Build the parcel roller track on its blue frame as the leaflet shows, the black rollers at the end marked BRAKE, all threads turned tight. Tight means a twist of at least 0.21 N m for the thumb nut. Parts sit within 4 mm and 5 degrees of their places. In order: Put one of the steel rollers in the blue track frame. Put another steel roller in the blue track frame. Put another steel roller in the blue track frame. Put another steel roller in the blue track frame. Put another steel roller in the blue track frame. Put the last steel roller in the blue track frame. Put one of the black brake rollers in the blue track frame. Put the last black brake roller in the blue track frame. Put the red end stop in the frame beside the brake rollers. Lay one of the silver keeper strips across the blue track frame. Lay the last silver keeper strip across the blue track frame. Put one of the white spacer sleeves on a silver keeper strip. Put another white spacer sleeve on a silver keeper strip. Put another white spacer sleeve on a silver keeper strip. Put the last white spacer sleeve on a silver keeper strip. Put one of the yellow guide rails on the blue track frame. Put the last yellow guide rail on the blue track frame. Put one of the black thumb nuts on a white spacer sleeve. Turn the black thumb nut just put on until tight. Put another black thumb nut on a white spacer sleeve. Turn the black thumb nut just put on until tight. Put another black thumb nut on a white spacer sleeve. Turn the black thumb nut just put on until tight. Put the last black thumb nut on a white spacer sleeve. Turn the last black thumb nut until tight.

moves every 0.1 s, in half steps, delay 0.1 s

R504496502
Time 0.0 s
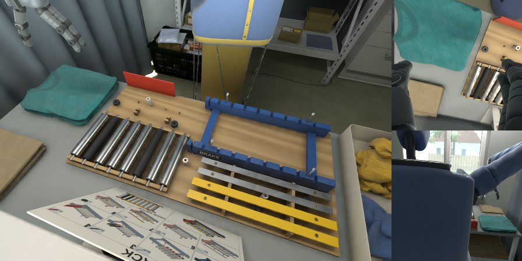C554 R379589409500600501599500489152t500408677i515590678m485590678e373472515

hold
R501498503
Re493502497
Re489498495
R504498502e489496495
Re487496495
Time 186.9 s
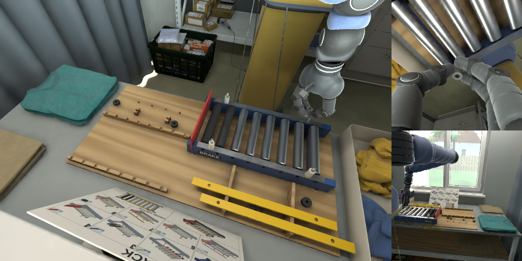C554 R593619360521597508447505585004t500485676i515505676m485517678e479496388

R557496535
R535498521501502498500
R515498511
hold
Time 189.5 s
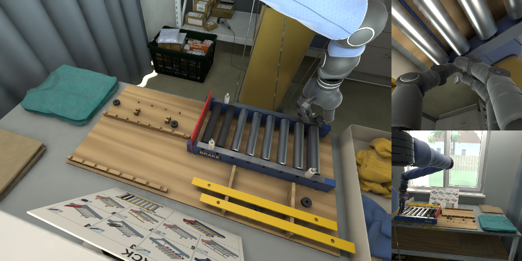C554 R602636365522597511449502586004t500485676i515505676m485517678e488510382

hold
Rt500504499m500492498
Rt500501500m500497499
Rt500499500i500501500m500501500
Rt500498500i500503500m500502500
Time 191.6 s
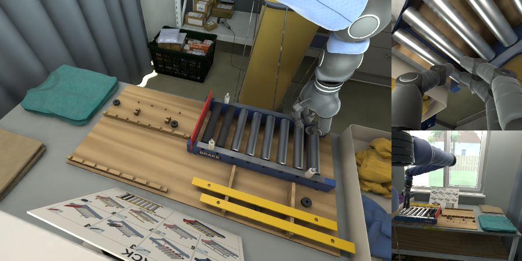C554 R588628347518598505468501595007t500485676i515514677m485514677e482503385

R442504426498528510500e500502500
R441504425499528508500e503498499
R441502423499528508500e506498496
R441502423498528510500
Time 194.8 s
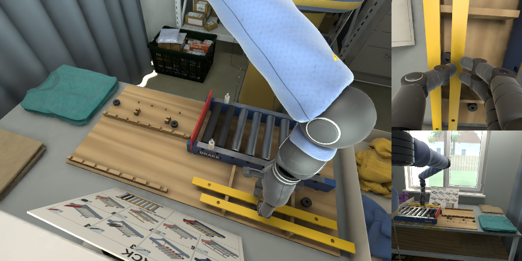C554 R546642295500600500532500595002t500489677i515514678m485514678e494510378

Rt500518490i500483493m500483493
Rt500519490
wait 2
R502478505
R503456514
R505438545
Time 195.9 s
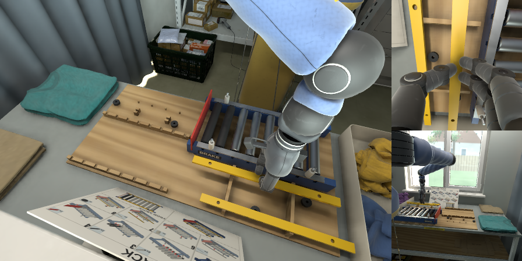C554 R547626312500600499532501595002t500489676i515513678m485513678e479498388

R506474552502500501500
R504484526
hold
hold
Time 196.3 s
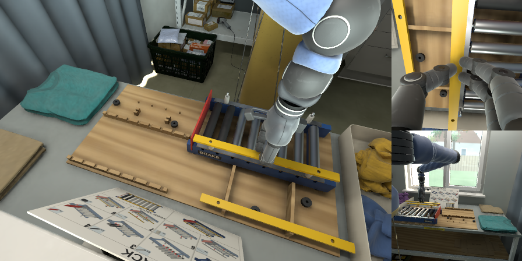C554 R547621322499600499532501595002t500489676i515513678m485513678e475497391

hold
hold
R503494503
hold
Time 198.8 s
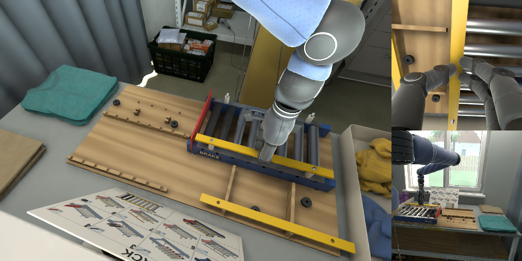C554 R549628327500600501532499595002t500489676i515513678m485513678e474501391

hold
R504498502
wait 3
Rt500517491i500485494m500485494
Rt500508495i500492496m500492496
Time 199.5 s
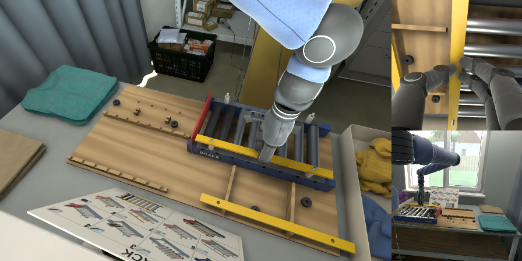C554 R549629327500600501532499595002t500489676i515513678m485513678e474502391

Rt500498499i500500499m500500499
Rt500494500i500503500m500503500
Rt500494501
hold
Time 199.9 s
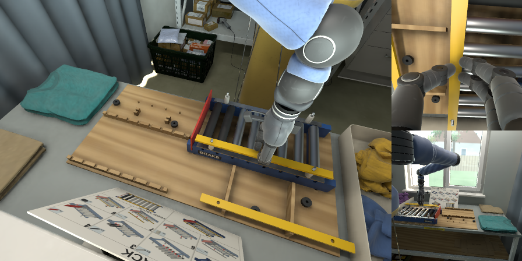C554 R549629327500600501532499595006t500485676i515514678m485514677e475502391

R502490494
R503474484t500499500
R505476458t500501500
R509496423t500501500e545498465
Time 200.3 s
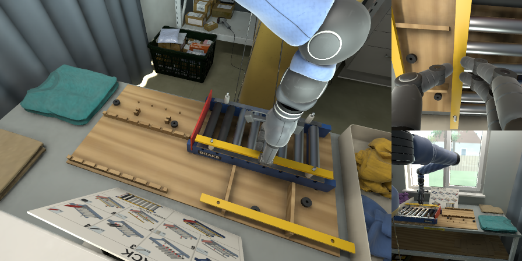C554 R549626323500600501532499595011t500482677i515516678m485516678e475500391

R512512401
R511516392497500501500
R511516392
R509516395
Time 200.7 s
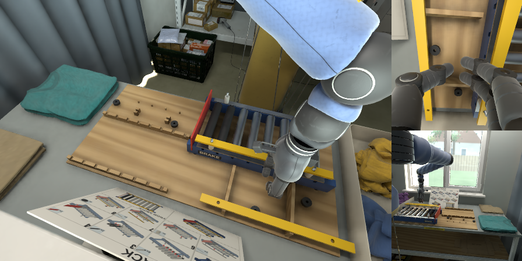C554 R551629298500600502532498595010t500483677i515516678m485516678e493503379

R508512410
R506508433
R505504458
hold
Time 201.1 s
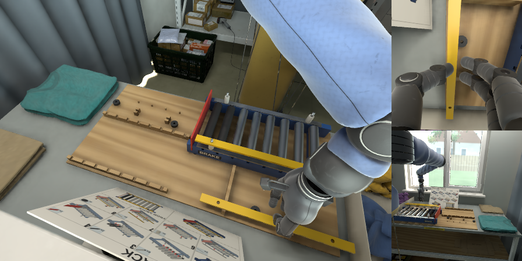C554 R552632282500600501532499595010t500483677i515516678m485516678e506506372

hold
hold
hold
R504516500
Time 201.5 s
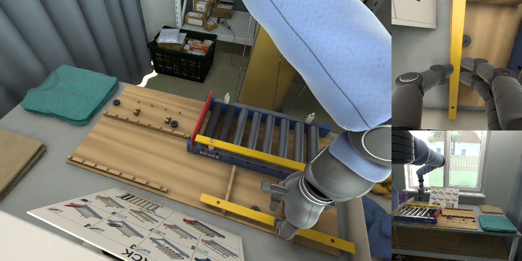C554 R552632282500600500532500595010t500483677i515516678m485516678e506506372

R506534500
R503538503499502502500
R501530503
R503526503
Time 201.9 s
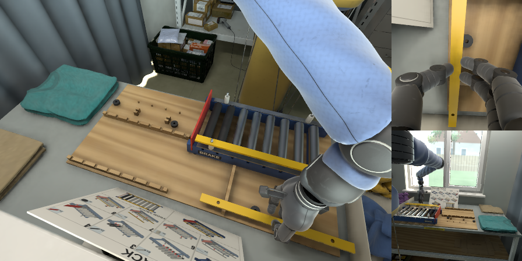C554 R552639282499600500533500594010t500483677i515516678m485516678e508510372

R504520502
R502508501
Rt500499500
hold
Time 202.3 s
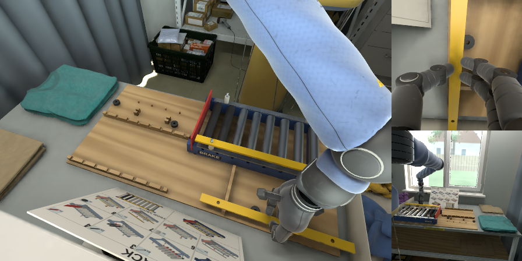C554 R552643282499600500533500594009t500484676i515516678m485516678e508513372

Rt500503500i500496500m500496500
Ri500495500
Rt500503501i500499500m500501500
Rt500504500i500501499
Rt500505500m500501500
Rt500505500
Rt500501500m500499500
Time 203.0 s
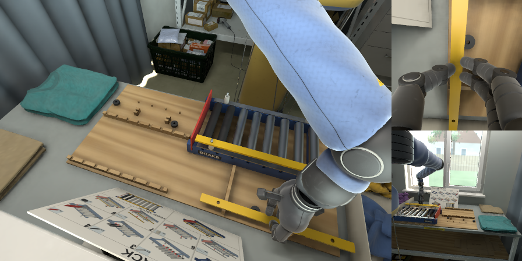C554 R552642282499600500533501594006t500488677i515516678m485517678e508513372

Rt500507496i500493498m500493497
Rt500514493i500487496m500486495
Rt500520490i500484494m500483493
Rt500520490
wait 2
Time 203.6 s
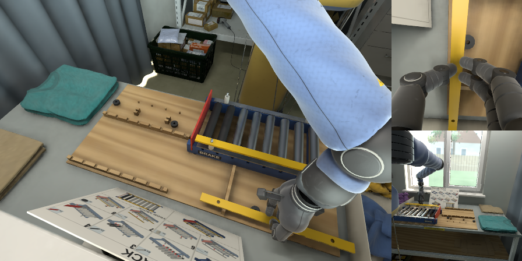C554 R552642282499600500533500594002t500489676i515514678m485514677e509513372

R503478503e506484496
R503452508e496468498
R504420521
R508404543
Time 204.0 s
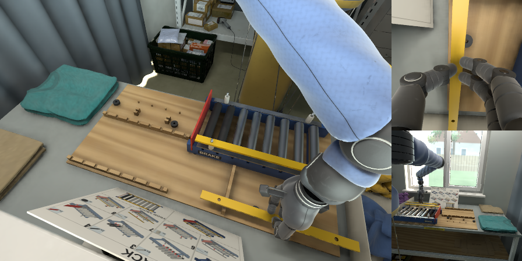C554 R552636283499600500533500594002t500489676i515514678m485514678e507509372

R512410564
R513432582e452436527
R515464598e453448528
R518486607e451480529
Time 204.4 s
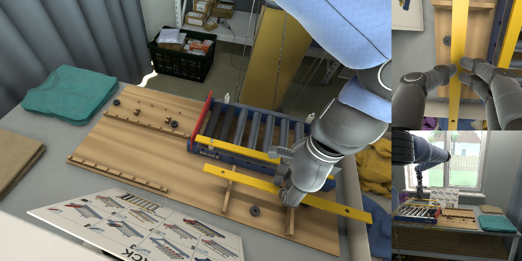C554 R555619301499600499533502594002t500489676i515514678m485514678e492492380

R518496612e447494532
R517498614e453502530
R517498614e458504528
R518498612e460506527
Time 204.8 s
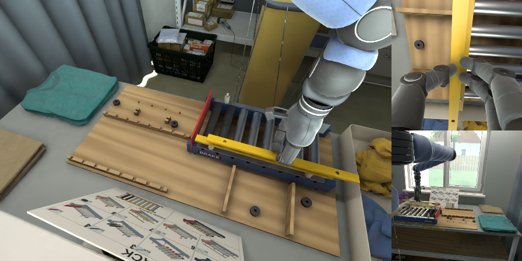C554 R558618325499600499533501594002t500489676i515514678m485514678e481491387

R518500612503498499500e460506529
R518498612e465506526
R518498612e471506522
R518498612e477506518
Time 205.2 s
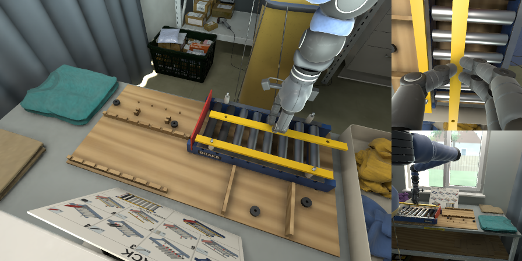C554 R562618350499600499533501595002t500489676i515514678m485514678e473491393

R518500612e474510520
R518502605e480514516
R513508582e487516510
R509514551e491514505
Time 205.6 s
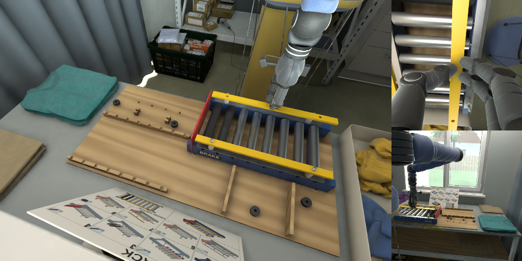C554 R565619372499600499533501595002t500489676i515514678m485514678e470493395

R506510526
hold
hold
hold
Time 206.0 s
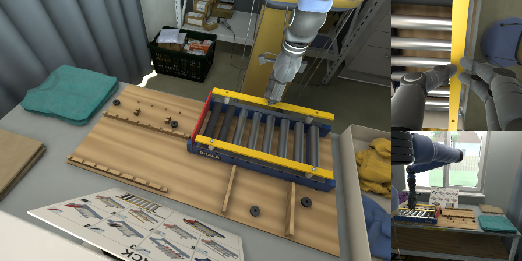C554 R565621375499600500533500595002t500489676i515514678m485514678e470494395

R506500511503500499500
R509504519
R510504522
R509504519
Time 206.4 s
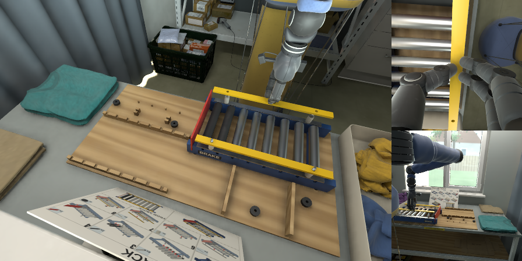C554 R566622378500600501533499595002t500489676i515514678m485514678e470495395

R506510511
R505516504502500501500
R504518502
R502518501
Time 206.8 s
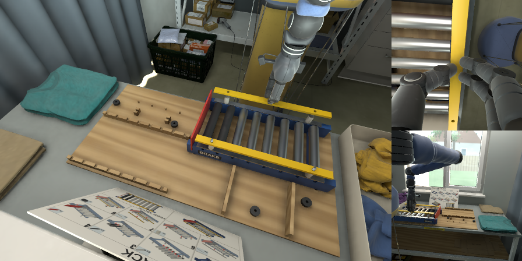C554 R567625379500600502532498595002t500489676i515514678m485514678e471497394

R501510503
R499502502
R503498499
R507498499
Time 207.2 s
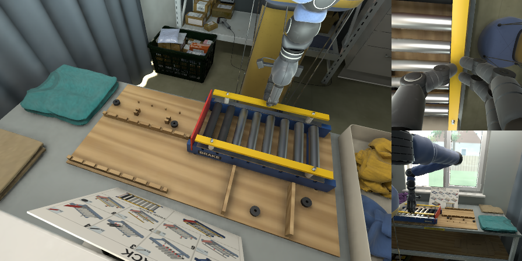C554 R567627379500600502532498595002t500489676i515514678m485514678e471500394

R507498503
R506498507
R504498506
R500498504
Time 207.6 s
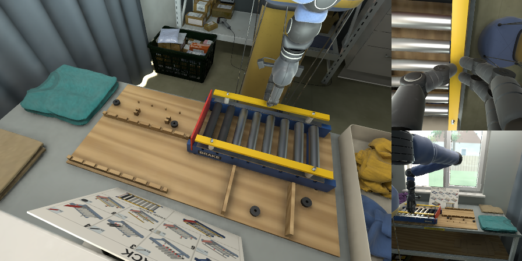C554 R567628379500600502533498595002t500489676i515514678m485514678e471500394

R501502503
R502506501
hold
hold
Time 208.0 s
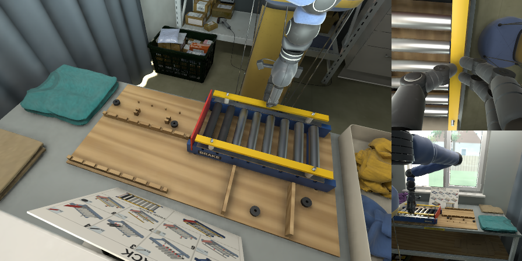C554 R567629379500600502532498595002t500489676i515514678m485514678e471501394

hold
R504498502
Rt500517491i500486494m500486494
Rt500508496i500492497m500492497
Rt500497499i500499499m500499499
Rt500494500i500502500m500502500
Rt500493501m500503501
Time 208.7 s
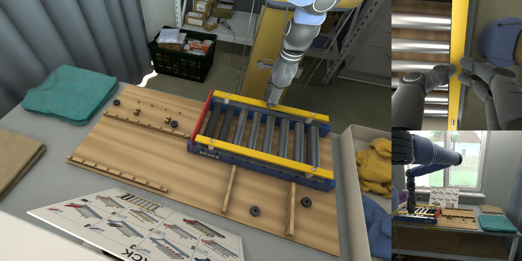C554 R567629379500600502532498595004t500487675i515513677m485513677e471501394

R502498501i500503501m500503501
R502490496t500488501i500509501m500509501
R499472491499498502500t500485500i500511500m500510500e497474503
R492470466499492502500t500490500i500509500e496472505
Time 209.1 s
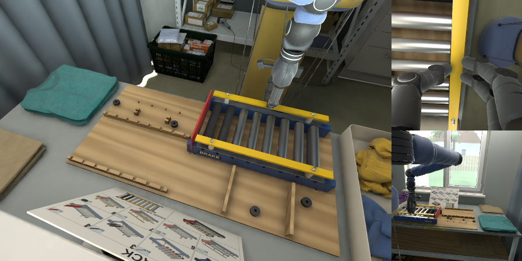C554 R567626378499600502532499595024t500474677i515521678m485521678e471498394

R485484433500484500500t500497500e496480505
R480494409500478500500t500502500m500502500
R477496401500476500500
R476500403498476499500
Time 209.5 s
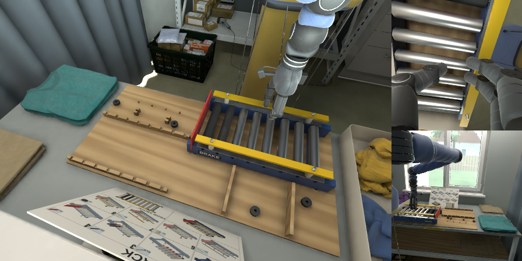C554 R562624360499600502517498599031t500472677i515526678m485526678e472495393

R477496401497476501500
R478496404497474501500e519490486
R478498404497474501500e522490483
R476496403497476501500e522494483
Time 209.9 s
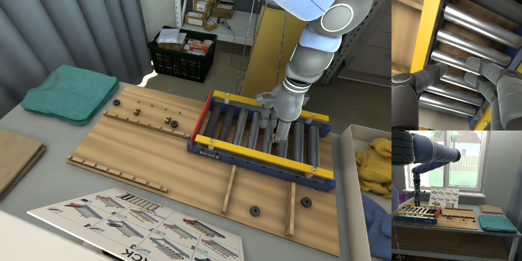C554 R556625338499600502497498600031t500472677i515526678m485526678e476493390

R478496402497478501500e526494480
R478498404498476499500e534500475
R477496401497476501500e537498474
R476504403497478501500e542504472
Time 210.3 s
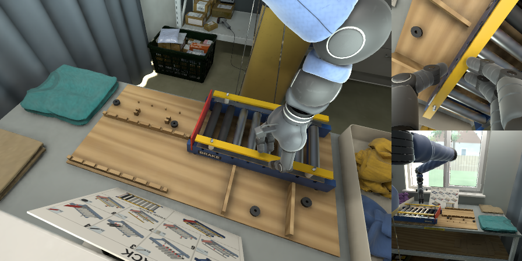C554 R550624315500600502479498598031t500473677i515526678m485526678e484491385

R480512405497478501500e551512467
R480528413497482501500
R483548423497488501500
R487554443497492501500
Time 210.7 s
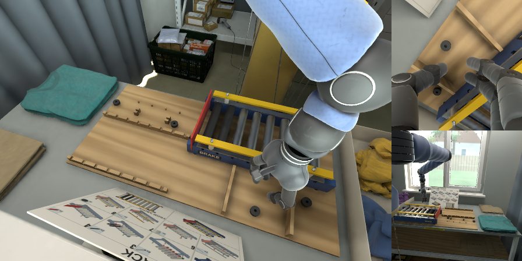C554 R545631295500600502466498594031t500473677i515526678m485526678e495496378

R493546465
R498528484
R501510498
hold
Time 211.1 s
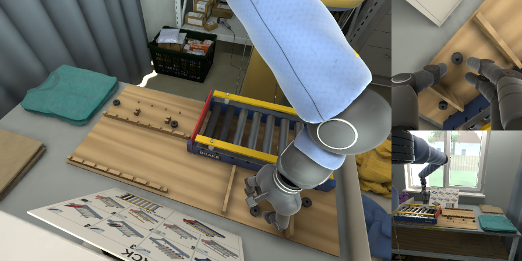C554 R544638290499600501464499593031t500473677i515526678m485526678e500501375

hold
hold
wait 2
R502498501
R502498501
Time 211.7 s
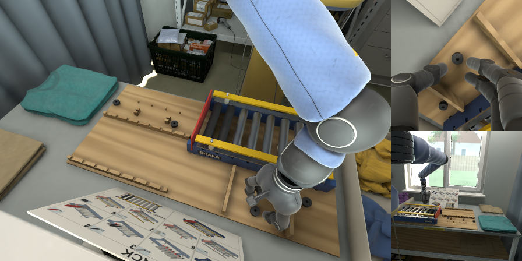C554 R544639290499600501464499593031t500473677i515526678m485526678e499501375

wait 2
R501516503
R501536503
R501550503
R502554501498500499500
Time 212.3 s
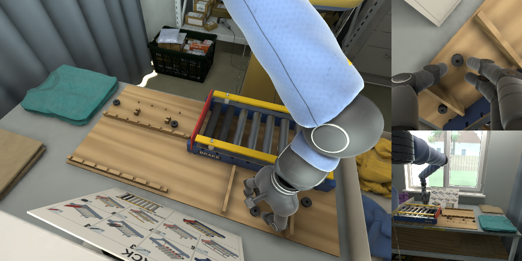C554 R544644290499600501464499593031t500473677i515526678m485526678e501506375

R504544502
R503528503
R501510503500500500500
R503502503
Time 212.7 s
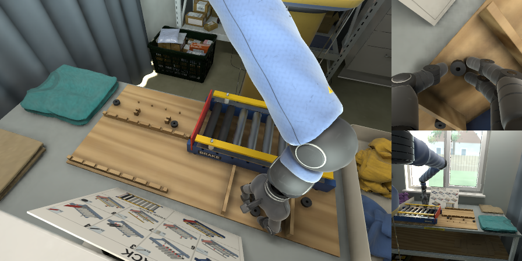C554 R544653290500600500464500593031t500473677i515526678m485526678e502512374

hold
Rt500504500i500496500m500496500
Rt500505500i500495500m500495500
Rt500505500i500495500m500495500
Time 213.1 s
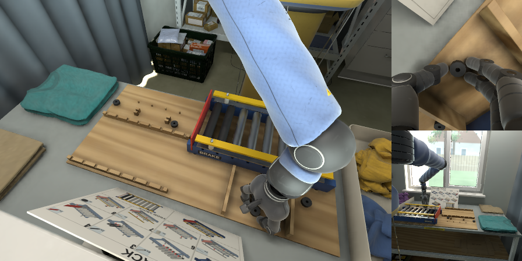C554 R544654290500600501464499593025t500475677i515523678m485523678e502512374

Rt500505500i500495500m500495500
Rt500500499i500499500m500495500
Rt500501499i500499499m500499499
Rt500509497i500493498m500495498
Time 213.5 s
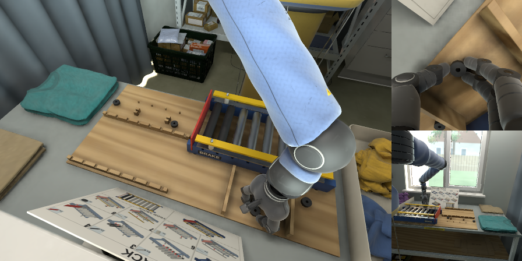C554 R544653290500600501464499593022t500476677i515522679m485520679e502512374

Rt500516494i500489496m500491496
Rt500515495
Ri500489496m500490496
Ri500488496
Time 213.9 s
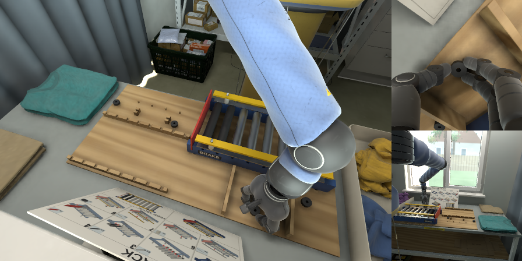C554 R544654290500600501464499593018t500479676i515521678m485519678e502512374

Rm500490497
hold
R502494501
R502476501
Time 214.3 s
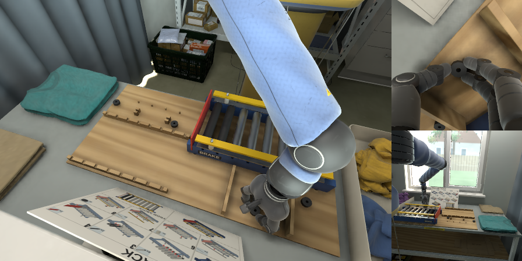C554 R544653290500600501464499593018t500479676i515521678m485519678e502512374

R503454503
R508428506e495456502
R513408510
R522400516500496500500
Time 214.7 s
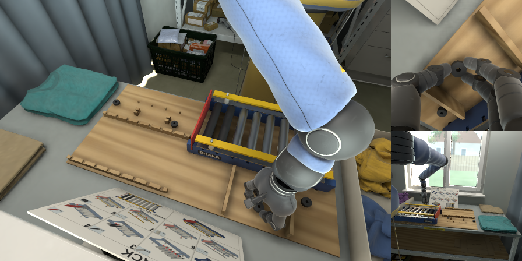C554 R545639291500600500464500593018t500479676i515521678m485519678e499501376

R531404520500490500500t500515494i500486495m500488496
R543420527502470501500t500517493i500485494m500487495
R551438533502446501500t500518493i500484494
R555464534502430501500m500487495
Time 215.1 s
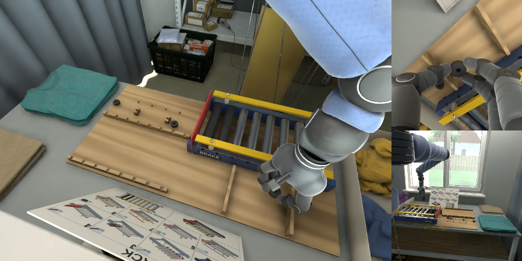C554 R554622296500600500443500582018t500479676i515520678m485519677e498488377

R552488535502422501500e530462491
R551498534502420501500
R551496534502420501500
R551498534502420501500
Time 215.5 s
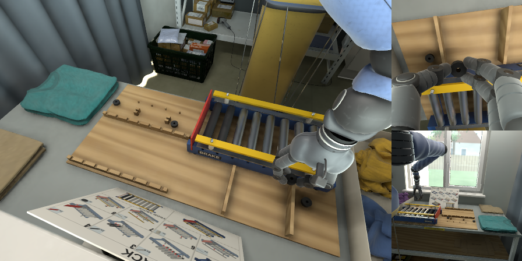C554 R565620304499600500406499535017t500480676i515520678m485519677e504479376

R549498534501420498500
R551498534501418498500e527484492
R549496534500420500500e521498491
R551498533500422500500e524498490
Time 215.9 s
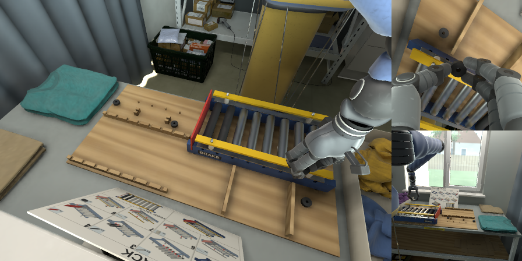C554 R575620311499600500404499473017t500480676i515520678m485519677e510474374

R548500531500426500500
R537498524502442501500
R527496518503460499500
R513496510501480498500
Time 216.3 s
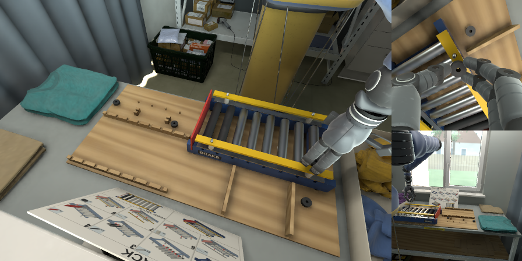C554 R584620316499600501426500433017t500480676i515520678m485519677e516470373

R503498503500494500500
hold
hold
R507504499498496499500
